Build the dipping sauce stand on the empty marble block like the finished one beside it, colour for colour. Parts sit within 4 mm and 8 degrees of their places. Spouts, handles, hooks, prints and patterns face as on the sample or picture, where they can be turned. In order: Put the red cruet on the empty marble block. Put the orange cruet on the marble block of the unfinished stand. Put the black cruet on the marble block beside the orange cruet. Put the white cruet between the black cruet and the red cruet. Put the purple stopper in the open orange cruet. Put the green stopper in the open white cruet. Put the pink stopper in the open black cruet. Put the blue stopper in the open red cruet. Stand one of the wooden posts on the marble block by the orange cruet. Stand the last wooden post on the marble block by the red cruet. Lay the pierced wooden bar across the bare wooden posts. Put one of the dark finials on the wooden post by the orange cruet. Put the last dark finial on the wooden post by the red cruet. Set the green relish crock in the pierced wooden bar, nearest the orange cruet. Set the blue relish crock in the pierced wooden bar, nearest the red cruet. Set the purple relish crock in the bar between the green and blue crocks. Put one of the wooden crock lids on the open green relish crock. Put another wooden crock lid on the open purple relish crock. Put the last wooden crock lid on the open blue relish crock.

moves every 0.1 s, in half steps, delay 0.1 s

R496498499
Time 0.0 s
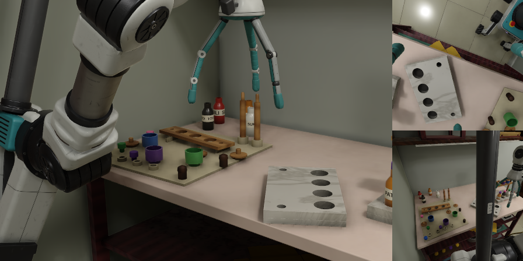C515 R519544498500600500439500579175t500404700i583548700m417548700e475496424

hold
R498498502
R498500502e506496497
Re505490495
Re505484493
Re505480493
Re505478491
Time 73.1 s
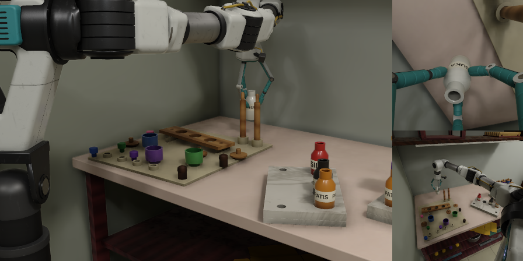C515 R541578663505598519401503512036t500476699i521512699m479513699e522513561

R539414408498470500500
R550436384496470499500
R556452370496468499500
R557468364496468501500
R559478363496468501500
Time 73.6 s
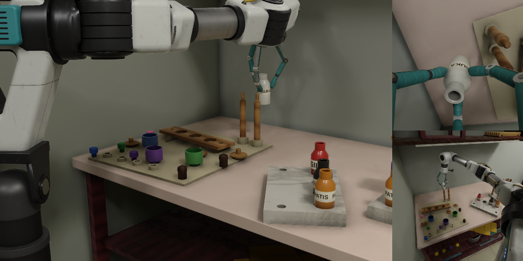C515 R550565643502598518400503491036t500476699i521512699m479513699e537511542

R557482362498468502500
R553484360498468502500
R548486357498468500500
R544486355498468500500
R538486354498468500500
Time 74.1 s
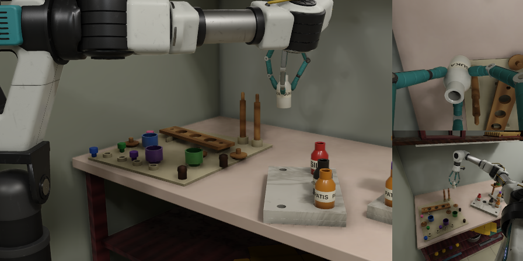C515 R561563616498599517405503470036t500476699i521512699m479513699e549511517

R534486353498468502500
R526486352498468502500
R522486352498468502500
R514486351498468502500
R510486350500468502500
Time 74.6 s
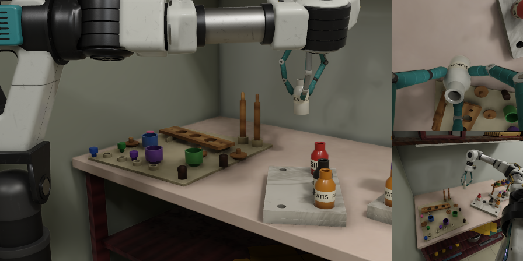C515 R567561587494599515413502450036t500476699i521512699m479513699e553508490

R504488351500468502500
R500490351500468502500e480470366
R496492350500468502500
R496498350500468502500
R494512352500468502500
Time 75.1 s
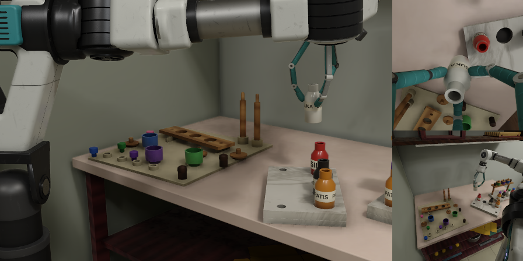C515 R568560561491599514425502434036t500476699i521512699m479513699e550502468

R495528358502468502500i485492495
R494550380502470502500e458492406
R497572407502472502500
R498596443502472502500
R500610472502474502500
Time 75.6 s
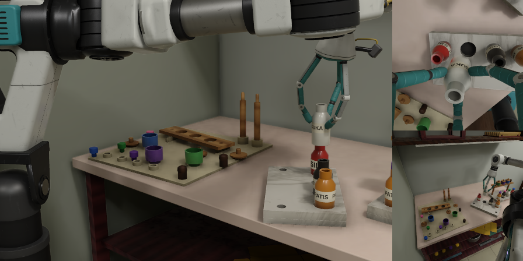C515 R567569537487598513440502420036t500476699i521512699m479513699e542499446

R499604490502478502500
R498586498500484502500
R498554500500490500500
hold
hold
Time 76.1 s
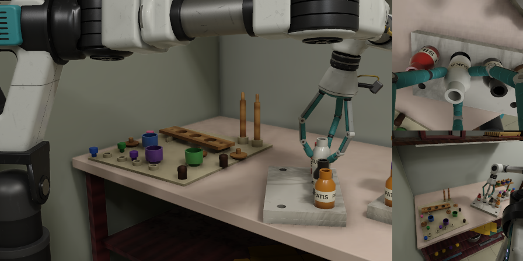C515 R567587535484598511450502413036t500476699i521512699m479513699e542500446

hold
R496496499
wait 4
R498496502
hold
hold
hold
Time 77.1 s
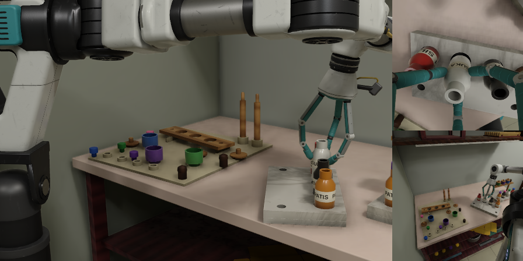C515 R567587535484598511451502413036t500476699i521512699m479513699e542500446

hold
R498500500
R498504502
R498508502498498500500
R498510500
R498510500
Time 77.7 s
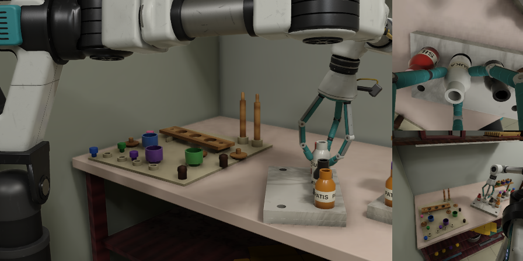C515 R567588535484598510451501413036t500476699i521512699m479513699e542500447

R498512500500500500500e503514505
R498512500e503514505
R498516500e505510509
R498518500e505506509
R498518500
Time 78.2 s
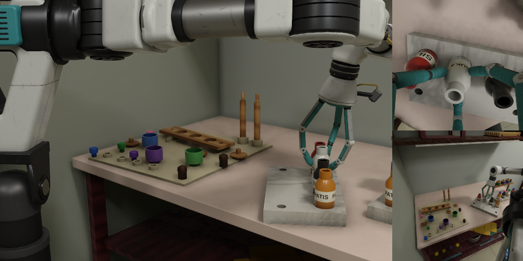C515 R568592535484598510451501413036t500476699i521512699m479513699e543501447

hold
R498504498
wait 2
R496500499t500506499i492496498m508496498
Rt500501500i500500501m500500501
Rt500499500i501500500m499500500
Rt500498500i501501500m499501500
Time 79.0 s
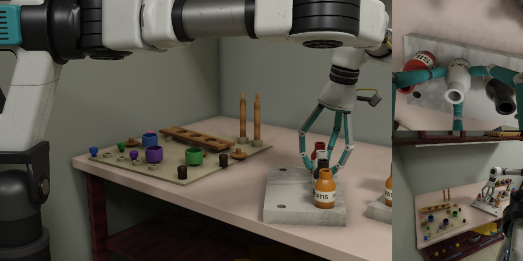C515 R568593535484598511451501413038t500475699i522513699m478513700e543502447

Rt500498499i502501499m498501499
R498498500t500497500m498501500
Rt500495500i504502500m495503500
Rt500496501i504502501m496502500
Rt500497501
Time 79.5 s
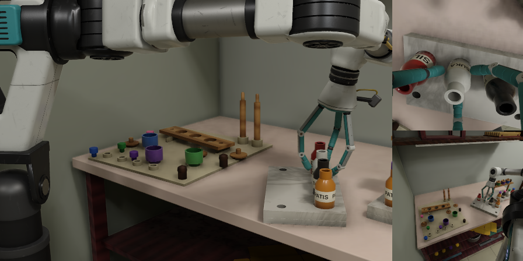C515 R567594535484598510451501413047t500470699i526515699m474515699e543502447

hold
R498486500t500499500m499500500
R498468500
R496438499
R496406499500498500500
R492394501500492498500e495494491
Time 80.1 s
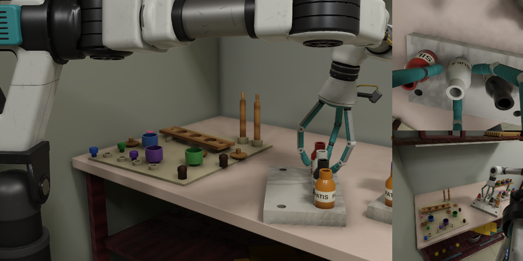C515 R568588535484598511451501413052t500467699i527516700m472516699e542500446

R487402504500484498500
R472428512503478496500
R452456524503474496500
R426478538503470494500t500504500i496498500m504498500
R402494553503462492500
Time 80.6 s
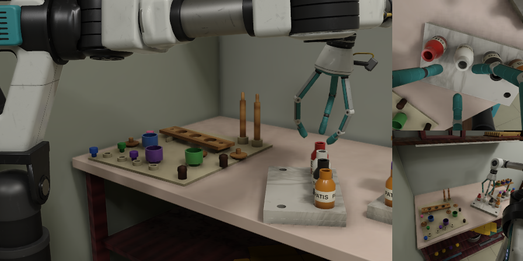C515 R565574537485598510460503409052t500467699i527516700m472516699e542500446

R384502565503456492500t500504500i496497500m504498500e519510537
R375508570503454492500t500504500i497498500m504498500e524514548
R373512570503452492500i495497499m504498499e526516558
R372514569503452492500t500501500i499500500m501499500e529518571
R372516569503452492500t500502500i497498500m503498500
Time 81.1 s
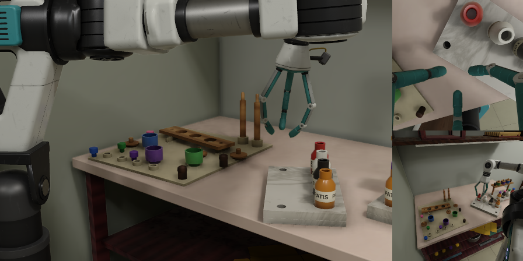C515 R542575550488599508490507401037t500474699i521512699m478513699e547502456

R372516569503452492500t500507498i492496498m508495498
R372518569503452492500t500501500i498499500m502499500
R372518569501452492500t500498501i504502501m497502501
R370518569501452494500
R372518569501452494500
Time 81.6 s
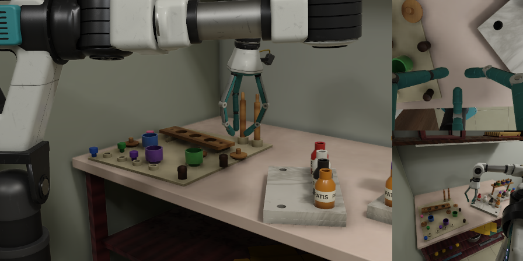C515 R517579563491599506523507403034t500476699i520511699m480512699e552506478

R372520569501452494500i501501500
R370520567501452494500
R370520569501450492500
R370520569501450494500e475534652
R370522569501450494500e463528654
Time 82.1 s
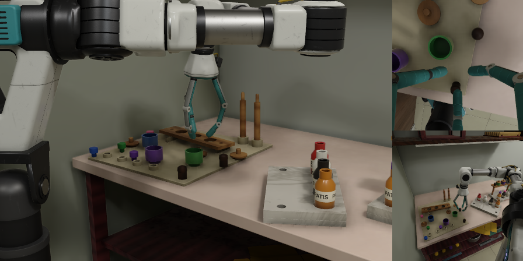C515 R495582575494600503551506414037t500475700i522513700m478512700e552512502

R370522569501452494500
R370522567501452494500
R370522569501450494500
R374522568499452496500
R380524564499454496500
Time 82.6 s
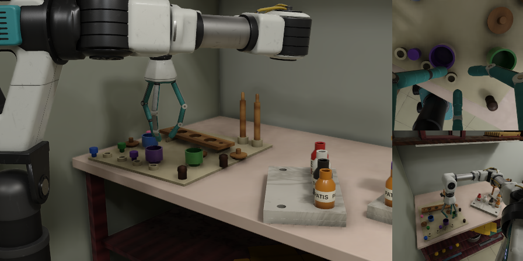C515 R468588591498600502578503438037t500475700i522513700m478512700e538519539

R400528551499460496500
R429534535501468496500
R459530517500480498500
hold
hold
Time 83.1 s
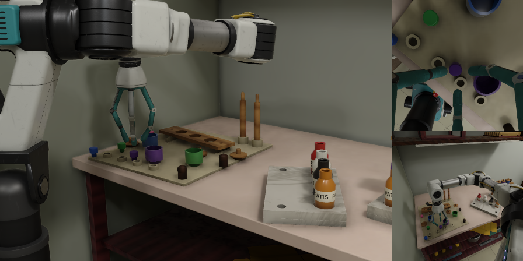C515 R453593599500600500590500457037t500475700i522513700m478512700e528523553

R498502500
hold
hold
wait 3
R499498496
hold
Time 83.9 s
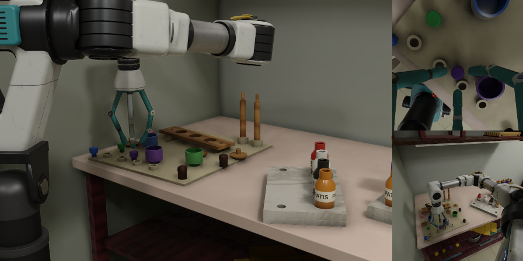C515 R452595599500600500591500458037t500475700i522513700m478512700e528523553

hold
hold
hold
R498512500
R498528500
R498542500
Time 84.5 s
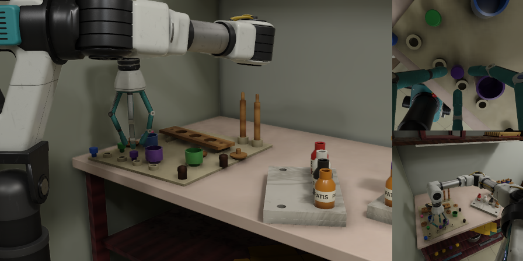C515 R452595599500600500591500458037t500475700i522513700m478512700e528523553

R498544500
R496532497e501508496
R496516497
hold
Rt500503500i497498500m502499500
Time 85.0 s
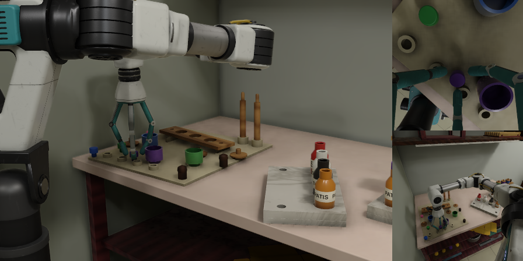C515 R452602599500600500591500458037t500475700i522513700m478512700e527526552

Rt500505500i495497500m504497500
Rt500505500
Rt500505500i495497500m504498500
Rt500505500i495497500m504498500
Rt500505500i495497500m504498500
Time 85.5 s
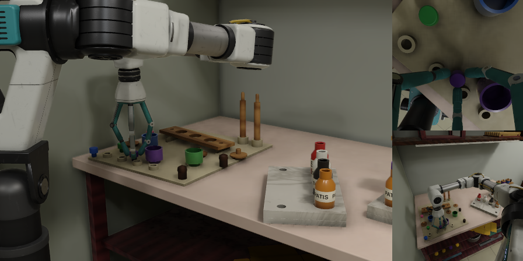C515 R452602599500600500591500458023t500482700i515509700m484509699e528526552

Rt500501500i499500500m504498500
Rt500502499i497498499m502499499
Rt500507498i492495497m507496498
Rt500511496i486492494m511493495
Rt500509497i488493495m510494496
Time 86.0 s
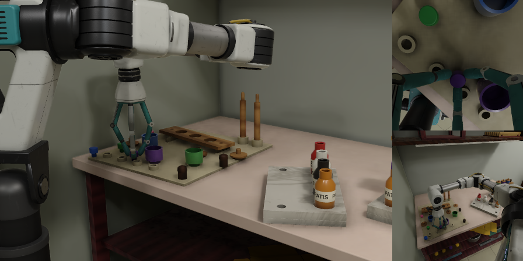C515 R452602599500600500591500458020t500484699i514509700m486508699e528526552

Ri489493496
Rm510495497
hold
hold
R498478498500502498500t500511496i485489494m515492494
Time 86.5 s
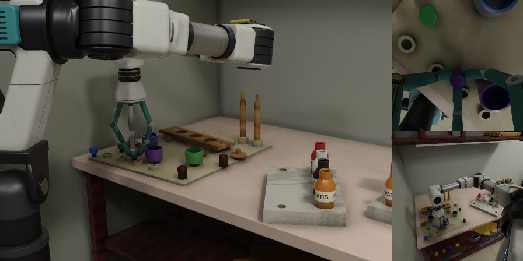C515 R452602599500600500591500458020t500485699i514509700m486508699e528526552

R498456498500506498500t500513496i483488493m517491493
R498430498500512500500
R503418492500518500500i482488493
R519422480500522500500
R539434463500524500500
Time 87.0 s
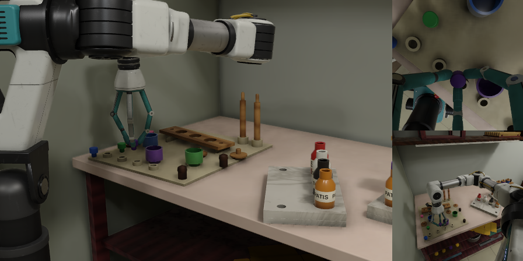C515 R453591598500600500587500451019t500485699i514508700m486508699e529521552

R565448440500528498500
R585456421500534498500
R599462409500538498500
R606468401498538500500
R608472400498538500500
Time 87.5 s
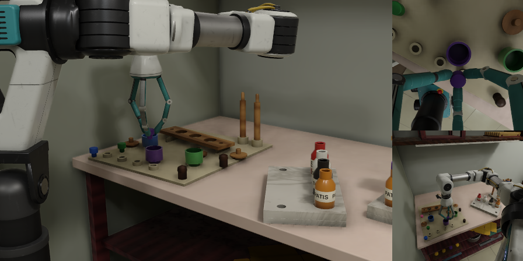C515 R469583585500600501574500433019t500485699i514508700m486508699e542517534

R608476400498538500500
R606478399500538500500
R606480399500540498500
R606482399498540498500
R608484400498540498500
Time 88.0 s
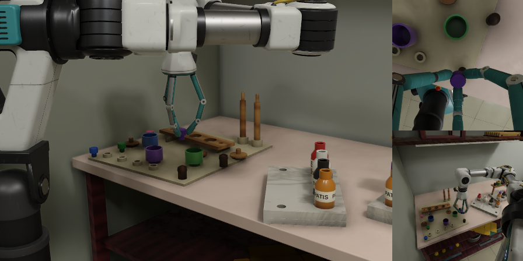C515 R491579565500600501555500416019t500485699i514508700m486508699e552511501

R608484400498538500500
R608486400500538500500e484462308
R608486400500538500500e469466314
R608486400500540498500e458474321
R608486400498538498500
